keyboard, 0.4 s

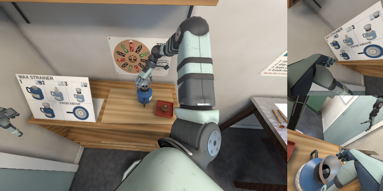R 10 486 469, 0 100 0, -76 0 -64, 81, tips 13 -16 100, 18 94 102, 3 94 103, -11 95 99. L -458 363 148, 0 100 0, 69 0 -72, 81, tips 13 10 103, 18 -89 104, 3 -89 105, -11 -90 102. Base. Head -44 52. Camera 660, 0 79 61, 100 0 0

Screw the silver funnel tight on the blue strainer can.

R> d2 w4 q49
